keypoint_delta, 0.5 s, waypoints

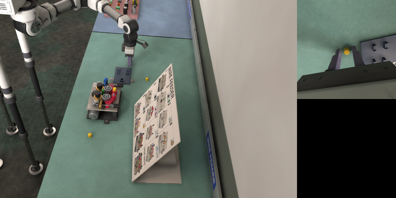R -40 1001 1337, 0 100 0, -4 0 -100, 31. Base. Camera 1016, 5 69 72, 100 -7 0

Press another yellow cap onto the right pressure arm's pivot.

R500500501499500467501500529 B500500500
